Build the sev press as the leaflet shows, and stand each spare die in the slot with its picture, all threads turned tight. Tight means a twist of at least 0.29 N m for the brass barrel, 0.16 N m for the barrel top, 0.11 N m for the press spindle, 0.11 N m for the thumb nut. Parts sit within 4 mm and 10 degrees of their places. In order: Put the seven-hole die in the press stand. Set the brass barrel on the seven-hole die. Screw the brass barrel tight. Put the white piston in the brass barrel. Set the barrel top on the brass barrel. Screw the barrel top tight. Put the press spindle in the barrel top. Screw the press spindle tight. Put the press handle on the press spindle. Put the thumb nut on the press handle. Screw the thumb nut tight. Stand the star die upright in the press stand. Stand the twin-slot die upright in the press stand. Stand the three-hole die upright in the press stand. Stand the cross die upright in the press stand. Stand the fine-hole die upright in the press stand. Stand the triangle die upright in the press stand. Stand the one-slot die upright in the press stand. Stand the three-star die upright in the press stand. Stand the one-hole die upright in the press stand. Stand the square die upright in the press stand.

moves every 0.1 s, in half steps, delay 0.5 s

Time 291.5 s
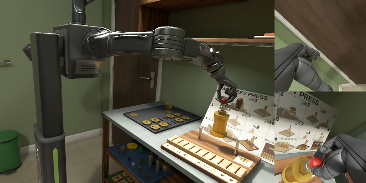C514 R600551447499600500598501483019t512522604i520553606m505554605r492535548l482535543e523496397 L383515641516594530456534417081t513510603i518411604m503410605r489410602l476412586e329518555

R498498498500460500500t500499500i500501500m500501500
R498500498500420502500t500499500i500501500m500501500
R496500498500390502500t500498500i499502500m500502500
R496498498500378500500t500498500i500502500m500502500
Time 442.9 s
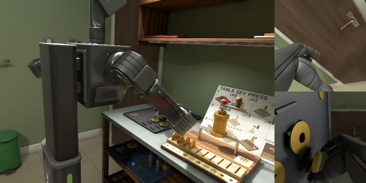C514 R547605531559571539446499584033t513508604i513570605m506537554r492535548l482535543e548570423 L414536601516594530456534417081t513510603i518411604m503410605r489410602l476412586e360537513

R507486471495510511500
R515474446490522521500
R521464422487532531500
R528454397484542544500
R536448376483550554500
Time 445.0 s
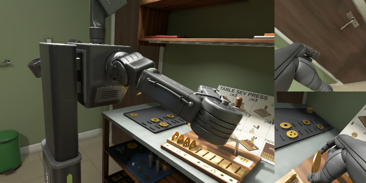C514 R566581452467592521548497588033t512508604i513570605m506538553r492535547l482535543e548535351 L415535600516594530456534417081t513510603i518411604m503410605r489410602l476412586e360537513

R505560465509512511500e487550489 Le500502500
R501550486e498540498
R498534496e502528502 Le502504502
R498520500
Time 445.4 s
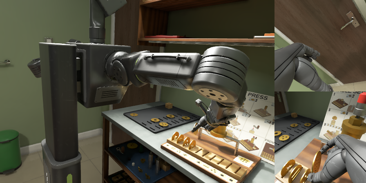C514 R571583434455579543568499573033t512508604i513570605m506538553r492535547l482535543e543511344 L414536601516594530456534417081t513510603i518411604m503410605r489410602l476412586e360537513

hold
hold
hold
hold
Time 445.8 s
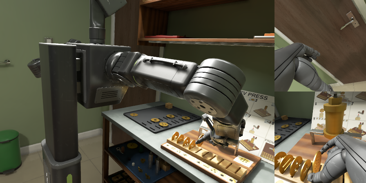C514 R573592427455572553576499566033t512508604i513570605m506538553r492535547l482535543e539518341 L414535600516594530456534417081t513510603i518411604m503410605r489410602l476412586e360537513

hold
hold
hold
R498500500
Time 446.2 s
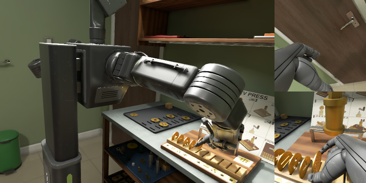C514 R573595427454572553575500566033t512508604i513570605m506538553r492535547l482535543e540520342 L414535600516594530456534417081t513510603i518411604m503410605r489410602l476412586e361537513

hold
hold
Rt502512499m500500499r500501499
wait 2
R500502500
R500506500
R500512500
R498516500
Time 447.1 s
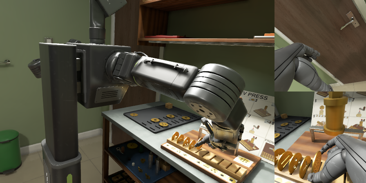C514 R573595427454572553575500566033t513508604i513570605m506538553r492536547l482535543e540520342 L414535600516594530456534417081t513510603i518411604m503410605r489410602l476412586e361537513

R498520500
R498524500
R500522498
R500518498
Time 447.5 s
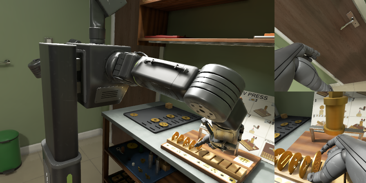C514 R573595427454572553575500566033t513508604i513570605m506538553r492536547l482535543e540520342 L414535600516594530456534417081t513510603i518411604m503410605r489410602l476412586e361537513

hold
hold
hold
hold
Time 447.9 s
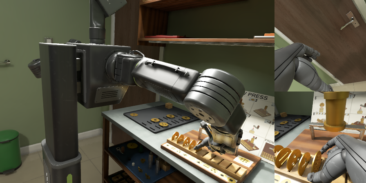C514 R573599427454572553575500566033t513508604i513570605m506538553r492536547l482535543e540522342 L414535600516594530456534417081t513510603i518411604m503410605r489410602l476412586e361537513

hold
Rt500512499
Rt500509499i501491499
Rt500503500i500497500
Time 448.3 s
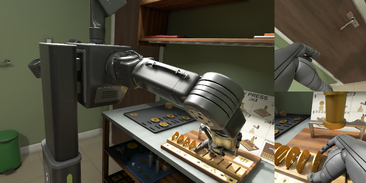C514 R573601427454572553575500566033t513508604i513570605m506538553r492536547l482535543e541524343 L414535600516594530456534417081t513510603i518411604m503410605r489410602l476412586e361537513

Rt500499500i500501500
Rt500499500i500501500
Rt500498500i500502500
R500490500t500498500i500502500
R500480500t500495500i500505500m500500502r500499501l500500501
R498460500t500496500m500499505l500499503
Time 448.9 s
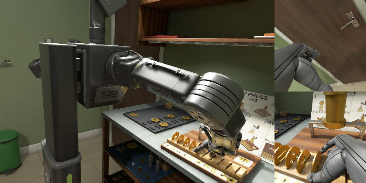C514 R573601427454572553575500566034t513507604i513570605m506538553r492536547l482535543e541524343 L414535600516594530456534417081t513510603i518411604m503410605r489410602l476412586e361537513

R498446500m500498506r500498505
R498446498m500499506r500499504l501498503
R500456498m500500505l501499503
R500474500r500500502
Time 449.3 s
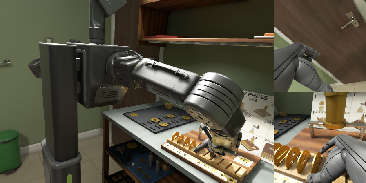C514 R573600427454572553575500566037t513505604i513573605m506538553r492536547l482535543e540524342 L414535600516594530456534417081t513510603i518411604m503410605r489410602l476412586e361537513

R500486500
Rr500500502l500500502
hold
Rr500500502
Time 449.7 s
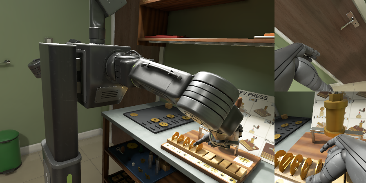C514 R573592427454572553575500566042t513502604i513576605m506536560r492534551l482533547e536524339 L414535600516594530456534417081t513510603i518411604m503410605r489410602l476412586e361537513

R500500500
R494500505500498498500t500501500
R483498516495494494500r500500501
R465494534489484487500
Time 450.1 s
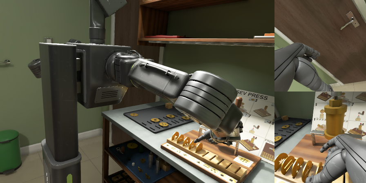C514 R573590427454572553575500566042t513501604i513576605m506536562r492534554l482533550e535523338 L414535600516594530456534417081t513510603i518411604m503410605r489410602l476412586e361537513

R443488558482474478500
R428486583475464470500
R422488610472456462500
R430492631471452455500
R448498648473450448500e621512625
R463502660476450444500
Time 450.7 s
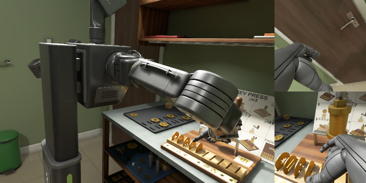C514 R570590429455574549573499568041t513502604i513576605m506536562r492534555l482533550e536522339 L414535600516594530456534417081t513510603i518411604m503410605r489410602l476412586e361537513

R474506667478450442500
R478508669484448439500
R478510669488448439500e568510708
R478510667492448438500e544506703
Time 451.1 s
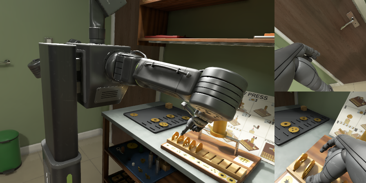C514 R558588444461588526555499584041t513502604i513576605m506536562r492534555l482533550e546522347 L414535600516594530456534417081t513510603i518411604m503410605r489410602l476412586e361537513

R480514663496448438500e521506693
R489516660502448440500e499504681
R501520659506448439500e485512658
R517524655512448441500e473516641
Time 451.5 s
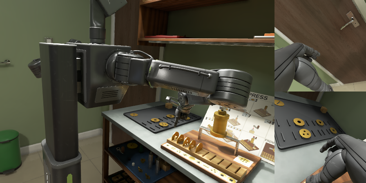C514 R554590471487599506527498596041t513502604i513576605m506536562r492534555l482533550e566524375 L415535600516594530456534417081t513510603i518411604m503410605r489410602l476412586e361537513

R531528652516448440500e466524624
R540530643519450444500
R541528629519452448500
R538524605516460456500
